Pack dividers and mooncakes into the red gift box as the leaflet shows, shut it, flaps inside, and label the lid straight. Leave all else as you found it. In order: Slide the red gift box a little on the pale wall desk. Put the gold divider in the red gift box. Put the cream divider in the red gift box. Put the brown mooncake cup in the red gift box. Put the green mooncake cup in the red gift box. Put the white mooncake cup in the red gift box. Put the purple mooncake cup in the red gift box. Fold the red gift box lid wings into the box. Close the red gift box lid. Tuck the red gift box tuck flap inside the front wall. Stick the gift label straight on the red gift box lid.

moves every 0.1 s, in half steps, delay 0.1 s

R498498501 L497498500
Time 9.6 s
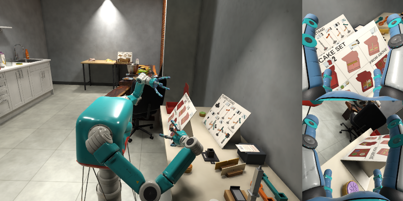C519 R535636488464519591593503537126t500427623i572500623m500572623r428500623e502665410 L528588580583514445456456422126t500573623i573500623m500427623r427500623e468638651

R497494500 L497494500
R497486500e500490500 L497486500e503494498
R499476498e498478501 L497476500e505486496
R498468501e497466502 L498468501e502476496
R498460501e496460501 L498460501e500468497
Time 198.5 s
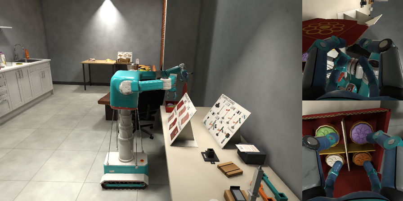C519 R558646693496600506582500558064t500462623i538500623m500538623r462500623e535594622 L591601718498542409570436469035t500524623i524500623m500476623r476500623e526607783

R496446413511532511500r499500501
R493442421511530511500
R491438428511530511500
R486432436511532511500
R479426443511532511500
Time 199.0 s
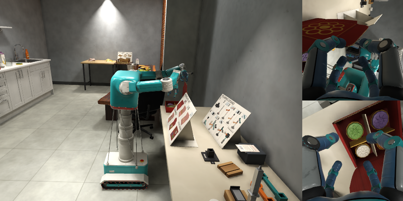C519 R556632674490598517594504534064t500462623i538500623m500539624r461500623e533590602 L591601718498542409570436469035t500524623i524500623m500476623r476500623e526607783

R474420450511532511500
R471416460511532511500
R472416466511532511500e473464454
R473420473511530511500e473464460
R485434476513530512500
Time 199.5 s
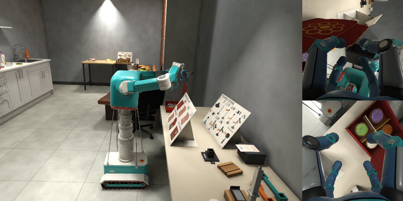C519 R549610662488594531599511505064t500462623i538500623m500539624r461500624e527582585 L591601718498542409570436469035t500524623i524500623m500476623r476500623e526607783

R499452478511532511500
R519470480511532511500
R532488484513532512500
R550510486513532512500
R564526488511532509500
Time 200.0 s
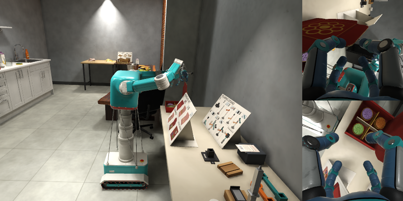C519 R555603657489588546594524475064t500462623i538500623m500539624r461500624e522581577 L591601718498542409570436469035t500524623i524500623m500476623r476500623e526607783

R574538489511530509500
R580546490511532509500
R584550492511532509500
R584550492511532509500
R584550492511532509500
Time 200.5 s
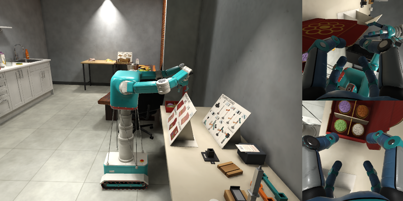C519 R577615654496582557580537452064t500462623i538500623m500539624r461500624e526590580 L591601718498542409570436469035t500524623i524500623m500476623r476500623e526607783

R582548490511532509500e519528526
R555532493507522507500e513516522
R518510498e503506506
hold
hold
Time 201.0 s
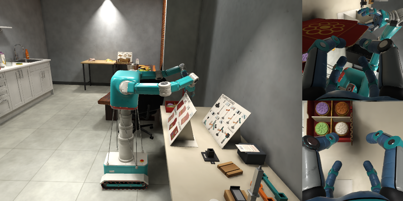C519 R590623653501579561569544442064t500462623i538500623m500539624r461500624e528594584 L591601718498542409570436469035t500524623i524500623m500476623r476500623e526607783

hold
hold
R499510510t500507500i494500501m500493500r507500500 L495502477
R498522520500500502500t500512500i489500501m500487500r513500500 L489508454500502500500
R499528524t500512500i488500500m500487500r513500500 L489512444
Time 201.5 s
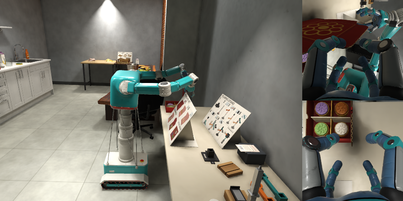C519 R589625655501579561569544442058t500465623i536500623m500536624r464500624e528594584 L590602715498542409570436468035t500524623i524500623m500476623r476500623e527607782

R500526520502502502500t500503499i496500499m500495499r505500499 L492512449
R498524520t500510497i486500495m500486495r514500495 L494514453
R498522520500500500500t500503499i496500499m500496498r504500498 L495516457
R497522522t500510497i487500496m500486495r514500495 L495516459
R498520520t500498501i502500502m500503502r497500502 L496514463
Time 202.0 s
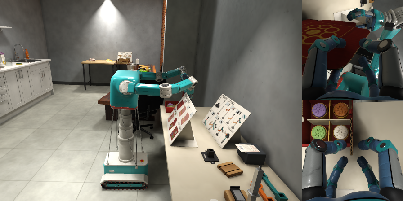C519 R590633661500579562568545442029t500478621i521500621m500520621r480500621e530599588 L589607701497542409570436468035t500524623i524500623m500476623r476500623e528611777

R499510510t500502499i496500499m500496499r504500499 L497508475
R498502502t500496502i506500502m500507503r493500503
Ri504500502
hold
R498496500t500502501i498500501m500498501r502500501 Lt500495500i496500500m500504500r504500500
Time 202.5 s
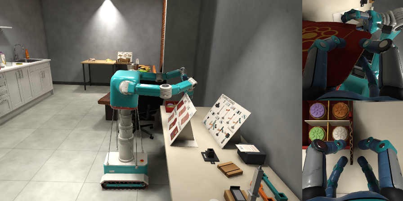C519 R590635662500579562568545442033t500477622i523500623m500523622r477500622e531600588 L589608698497542409570436468035t500524623i524500623m500476623r476500623e529612775

Rt500504500i496500500 Li495500500m500505500r505500500
Rt500504500i495500500m500496500r504500500 Lt500494500
Rt500505500i495500500m500495500r505500500 Lt500494500i495500500m500505500r505500500
Rt500504500i495500500m500495500r505500500 Lt500495500i495500500m500505500r505500500
Rt500504500i495500500m500495500r505500500 Lt500495500i495500500m500505500r505500500
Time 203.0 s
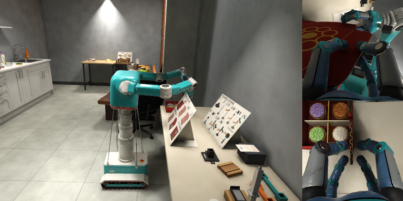C519 R590635662500579562568545442022t500482623i518500623m500518623r482500623e531600588 L589608698497542409570436468020t500516623i518500623m500482623r482500623e529612775

Rt500504500i495500500m500495500r505500500 Lt500495500i495500500m500505500r505500500
Rt500504500i495500500m500495500r505500500 Lt500495500i495500500m500505500r505500500
Rt500504500i495500500m500495500r505500500 Lt500494500i495500500m500505500r505500500
Rt500504500i495500500m500495500r505500500 Lt500494500i495500500m500506500r505500500
Rt500505500i494500500m500494500r506500500 Lt500497500i494500500m500506500r506500500
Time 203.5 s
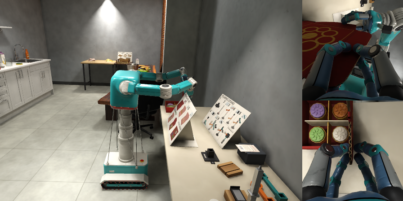C519 R590635662500579562568545442010t500488623i511500623m500511623r488500624e531600588 L589608698497542409570436468007t500509624i511500623m500489624r488500624e529612775

Rt500499500i494500500m500494500r506500500 Lt500500499i494500500m500502500r504500500
Ri494500500m500496500r501500500 Lt500499499i497500499m500503499r502500499
Rt500510495i486500491m500486491r515500491 Lt500487493i485500490m500516490r515500490
Rt500519489i476500481m500476481r526500481 Lt500477486i473500479m500529479r528500479
Rt500520488i474500478m500474479r528500479 Lt500472479i466500469m500535468r535500469
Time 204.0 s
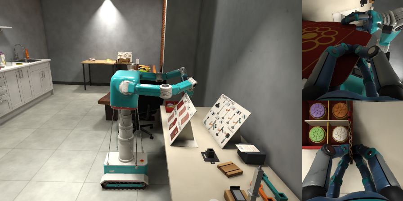C519 R590635662500579562568545442003t500491622i507500623m500507623r491500623e531600589 L589608698497542409570436468002t500507623i507500623m500492623r492500623e529612775

Rt500517489i475500480 Lt500474480i468500471m500534470r533500471
Rt500517489i474500479m500474480r527500479
Rt500519487i471500476m500471476r530500476
Rt500521484i469500472m500469472r532500472
Rt500522483i468500470m500468470r533500470
L496496502500500498500
Rm500468471 L492496501500500486500
L486496500500500470500
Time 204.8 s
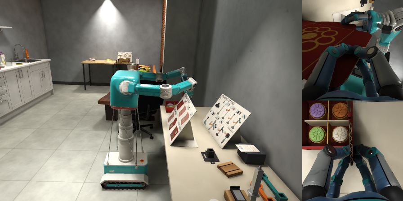C519 R590635662500579562568545442002t500492622i506500623m500507622r492500623e531600589 L589608697498542409569435468001t500506623i507500622m500492623r492500622e528613776

L484498502498500464500
L484498502498500464500
L484500502499500462500
L484500500499500462500
Ri468501471r533501470 L484502502499500462500
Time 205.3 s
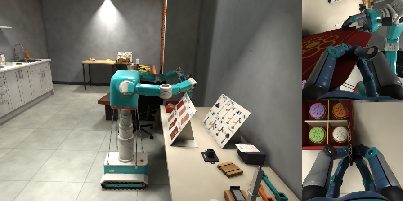C519 R590635662501579562568545442002t500492622i506500622m500507622r492500623e531600588 L586609698510540409546417469001t500507623i507500622m500492623r493500622e525618783

Ri468501471r533501470 L484502502501500462500
Rt500522483i468501471r533501470 L486502502501500462500
Ri468502471r533501470 L486504500499500462500
Ri468502471r533502470 L488506501499500462500
Ri468502471r533502470 L488506503499502462500
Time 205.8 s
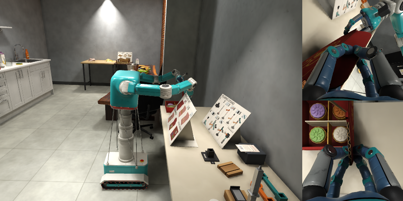C519 R590635663501579562569544442002t500492622i506500622m500507623r492500623e531600588 L583611698525532409512405470001t500507623i507500622m500492623r493500622e519626790

Ri468502471r533502470 L488508503499502462500r531501472
Ri468502471r533502470 L488508501499500462500
Ri469502471r533502470 L488508501500500464500
Ri469502471r533502470 L490510501500500464500
Rt500523483i469502471r533502470 L492510501499500462500e480544500
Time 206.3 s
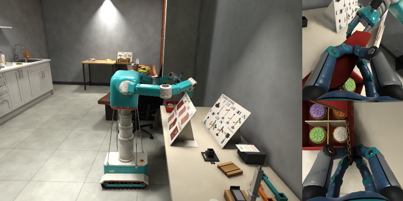C519 R589635663501579562569544442002t500492622i506500622m500507623r492500623e531600588 L581613698534521408479407470001t500507623i507500622m500492623r493500622e514634793

Ri469502472r533502470 L492512503499500462500
Ri469502472m501468472r533502470 L492512501498500464500
Ri469503472m501468472r533502470 L494512501500500464500
Ri469503472m501468472r533503470 L494514501500500464500
Ri469503472m501468472r533503470 L496514502498500464500
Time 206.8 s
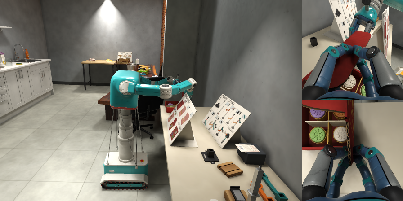C519 R589635663501579562569544442002t500492622i506500622m500507623r492500623e531600588 L580615698539509408451418471001t500507623i507500622m500492623r493500622e511642792

Ri469503472m501468472r533503470 L496516502498500464500
Ri469503472m501468471r533503470 L498516502500500464500
Ri469503472m501468471r533503470 L500516502500500464500
Ri469503472m501468471r533503470 L500516502500500464500
Ri469503472m501468471r533503470 L502518502500500464500i468501471r531501473
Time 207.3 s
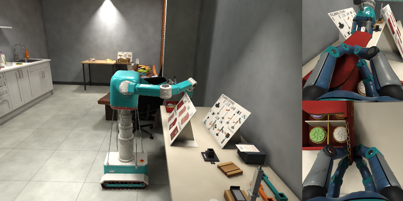C519 R589635663501579562569544442002t500492622i506500622m500507623r492500623e531600588 L579618698540494408425440472001t500507623i507500622m500492623r492500622e506653787

Ri469503472m501468471r533503470 L502518502500502466500
Ri469503472m501468471r533503470 L502516502499502472500
Ri469503472m501468471r533503470 L502512502500500484500
Ri469503472m501468471r533503470 L498504502499500506500
Ri469503472m501468471r533503470 L496498502501500526500
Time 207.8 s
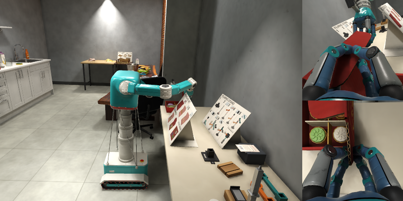C519 R589635663501579562569544442002t500492622i506500622m500507623r492500623e531600588 L580621698536482408412462472001t500507623i507500622m500492623r492500622e503660780

Ri469503472m501468471r533503470 L494492501502502536500
Ri469503472m501468471r533503470 L494490503501502540500i468501470r531501473
Ri469503472m501468471r533503470 L496490502499502540500i468501470r531501473
Ri469504472m501468471r533503470 L496490502499500538500i468501470r531501473
Ri469504472m501468471r533503470 L496488502501500538500i468501470r531501473
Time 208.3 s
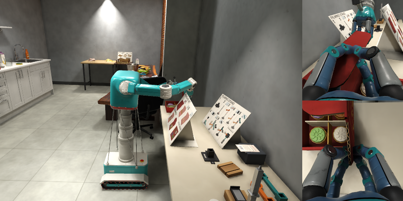C519 R589635663501579562569544442002t500492622i506500622m500507623r492500623e531600588 L580618698539494408426439472001t500507623i507500622m500492623r492500622e506652788

Ri469504472m501468471r533504470 L498488502501502540500i468501470r531501473
Ri469504472m501468471r533504470 L500488502501502540500i468501470r531501473
Ri469504472m501468471r533504470 L500486502501500540500i468501470r531501473
Ri469504472m501468471r533504470 L500486502501500540500i468501470r531501473
Ri469504472m501468471r533504470 L500488502500500536500i468501470r531501473
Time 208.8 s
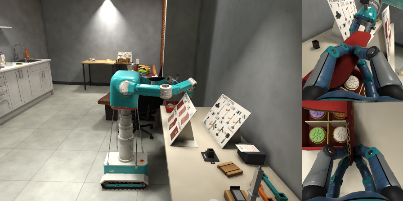C519 R590635663501579562569544442002t500492622i506500622m500507623r492500623e531600588 L580615698539511408454416471001t500506623i507500622m500492623r492500622e512639794

Ri469504472m501468471r533504470 L500492502499500522500i468501470r531502473
Ri469504472m501468471r533504470 Li468501470r531502473
Ri469504472m501468471r533504470 L498498502500502504500i468501470r531502473
Ri469504472m501468471r533504470 Li468502470r531502473
Ri469504472m501468471r533504470 L498498502500500502500i468502470r531502473
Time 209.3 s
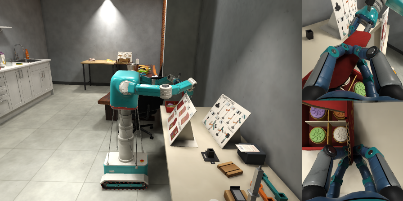C519 R590635663501579562569544442002t500492622i506500622m500507623r492500623e531600588 L580614698536515408466411471001t500506623i507500622m500492623r492500622e513636794

Ri469504472m501468471r533504470 Li468502470r531502473
Ri469504472m501468471r533504470 Li468502470r531502473
Ri469504472m501468471r533504470 Lt500480486i474501479m500527479r525501481
Ri469504472m501468471r533504470 Lt500493496i490501494m500510494r509501495
Ri469504472m501468471r533504470 L496498503t500501500i501500500m500499500r499500500
Ri469504472m501468471r533504470 Lt500502500i502500500m500498500r498500500
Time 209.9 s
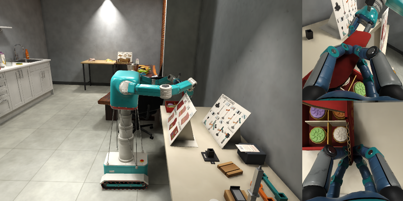C519 R590635663501579562569544442002t500492622i506500622m500507623r492500623e531600588 L580614698537516408466411471003t500508624i508500623m500491623r491500623e513636794

Ri469505473m501468472r533504471 L496496503t500503500i503500500m500497500r497500500
Ri469505473m501468472r533504471 Lt500503499i503500499m500497499r497500499
Ri469505473m501468472r533504471 L498498500t500512499i512500499m500488499r487500499
Ri470505474m501468471r533505470 Lt500517498i517500499m500487500r487500500
Ri470505474m501468471r533505470 L498498502t500517499i517500500
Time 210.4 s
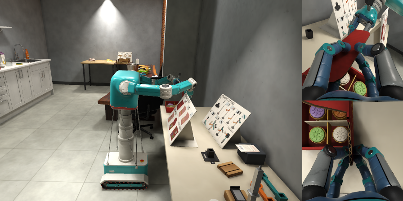C519 R590635662501579562568544442002t500492622i506500622m500507623r492500623e531600588 L580614698537516408466410471024t500520623i519500622m500482622r481500622e513636794

Rt501520485i473505478m501471475r530505474 L492494513t500507500i507500501
Rt501516489i479506485m502476482r525506481 L487492527t500499501i500500501
Ri479506485m502476482r525506481 L481490540
Ri477506483m502476482r525506481 L478486552
Ri477506483m502474480r525506481 L472484561502502500500
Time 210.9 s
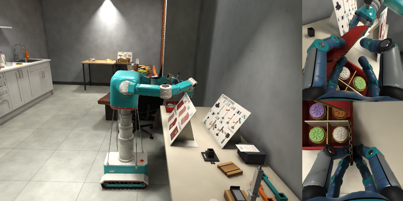C519 R590635662501579562568545442002t500492622i507500623m500507623r492500623e531600588 L577613707537516408466410471035t500525623i525500623m500476623r476500623e508636800

Ri477506483m502474479r525506481 L468482563506504499500
Rt501517488i475506481m502473479r526506480 L465476558514510498500
Rt501519486i472506478m502471476r529506476 L463470552523516495500
Rt501521484i470505474m502468472r532505472 L466470544527520493500
Rt501516488i476506482m502475481r525506480 L471474539529520493500
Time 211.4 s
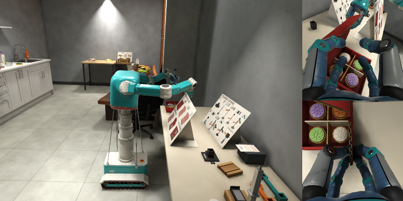C519 R590635662501579562568545442002t500492622i506500623m500507623r492500623e531600588 L568607722528529408460417461035t500525623i525500623m500476623r476500623e503628810

Rt501516489i477506483m502476482r525506481 L486484533529520495500
Ri477507483m502476482r525506481 L503494527531522496500
Rt501516490i477507483m502474480r525506482 L522508519531522494500
Rt501516490i477507483m502473479r524507482 L537518512529520493500
Ri477507483m502473479r524507481 L547526510529520493500
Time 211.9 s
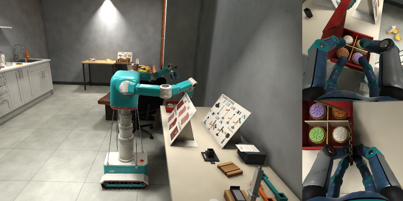C519 R590635662501579562568545442002t500492622i507500623m500507623r492500623e531600588 L569608728514551415448431450035t500525623i525500623m500476623r476500623e508619809

Rt501516489i477507483m502474479r524507481 L552530506531520494500
Rt501516489i477507483m502474479r525507481 L554532504531520494500
Rt501516489i477507483m502474479r524507482 L556532505531520494500
Rt501516489i477507483m502474479r524507482 L556532507531520494500
Rt501516489i477507483m502474480r524507482 L550528506529518493500
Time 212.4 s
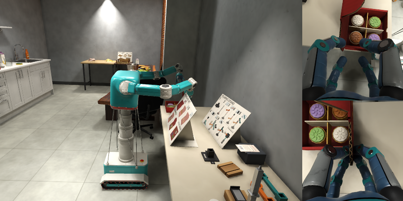C519 R590635662501579562568545442002t500492622i506500623m500507622r492500623e531600588 L585618731501574433433451445035t500525623i525500623m500476623r476500623e523608791

Ri477507483m502474480r524507482 L530516504517510494500
Rt501516489i477507483m502474479r524507482 L508502501506504497500
Rt501516489i477507483m502473479r524507482
Ri477507483m502474480r524507482
Ri477507483m502474480r524507482 L498500498
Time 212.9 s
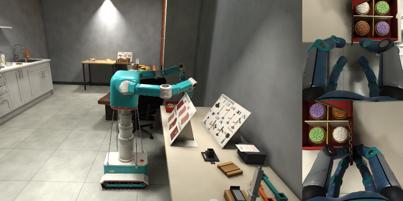C519 R590635662501579562568545442002t500492622i507500623m500507622r492500623e531600588 L589620731499579439429456445035t500525623i525500623m500476623r476500623e525605786

Rt501516489i477507483m502474479r524507482 L499512488
Rt501516489i477507483m502473479r524507482 L499526476500500498500
Rt501516489i477507483m502474479r524507482 L499532472
Rt501516489i477507483m502474479r524508482 L497530471
Rt501516489i477507483m502474479r524508482 L497530471
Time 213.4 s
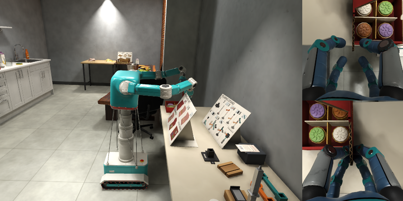C519 R590635662501579562568545442002t500492622i507500623m500507622r492500623e531600588 L590627725500579439429457445035t500525623i525500623m500476623r476500623e526609784

Rt501516489i477507483m502474479r524508482 L497528475
Rt501516489i477507483m502473479r524508482 L498516486
Rt501516489i477507483m502473479r524508482
Rt501516489i477507482m502474479r524508482
Rt501516489i477507483m502474480r524508482
Ri477507483m502474480r524508483 Lt500496500i495500500m500504500r503500500
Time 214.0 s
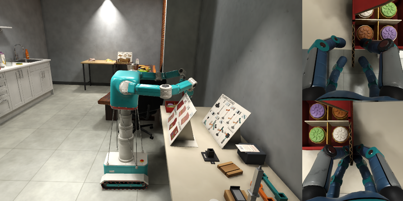C519 R590635662501579562568545442002t500492622i507500623m500507622r492500623e531600588 L590632722500579439429457445035t500525623i524500623m500476623r476500623e526612783

Rt501516489i477507482m502473479r524508482 Lt500495500m500505500r504500500
Rt501516489i477507482m502473479r524508482 Lt500495500i495500500m500505500r504500500
Rt501516489i477507482m502474479r524508482 Lt500495500i494500500m500505500r504500500
Rt501516489i477507482m503474480r524509482 Lt500495500i494500500m500505500r504500500
Rt501516489i477507482m503474480r524509482 Lt500495500i494500500m500505500r504500500
Rt501516489i477507483m503474480r524509482 Lt500495500i494500500m500505500r505500500
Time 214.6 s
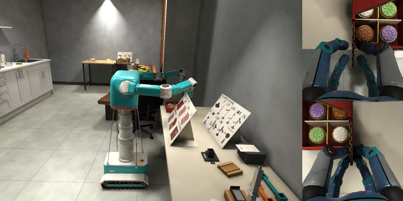C519 R590635662501579562568545442002t500492622i507500622m500507622r492500623e531600588 L590632722500579439429457445022t500517623i517500624m500482623r481500623e526612783

Rt501516489i477507483m503474480r524509483 L498498500t500495500i494500500m500506500r505500500
Rt501516489i477507483m503474480r524509483 Lt500495500i494500500m500506500r505500500
Rt501516489i476507483m503474480r524509483 Lt500495500i494500499m500506500r505500500
Rt501516489i476507483m503474480r524509483 Li493500499m500506499r505500500
Rt501516489i476507482m503474479r524509482 Lt500500499i498500499m500506499r505500500
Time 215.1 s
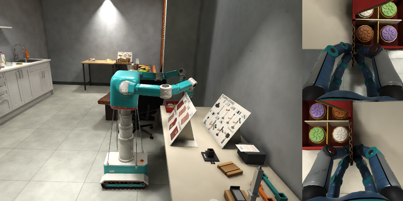C519 R590635662501579562568545442002t500492622i507500623m500507622r492500623e531600588 L590632722500579439429457445008t500511624i510500624m500490624r487500623e526612783

Rt501516489i476507482m503474479r524509482 Lm500501499r505500500
Rt501516489i476507482m503473479r524509482 Lt500493496i490500495m500509495r507500496
Rt501516489i476507482m503474479r524509482 Lt500482491i476500485m500522485r520500486
Rt501516489i476507482m503474480r523509483 Lt500475483i466500472m500533473r531500474
Rt501516489i476507482m503474480r523509483 Lt500475481i465500468m500535469r532500471
Rt501516489i476507482m503474479r523509483 Lr531500472
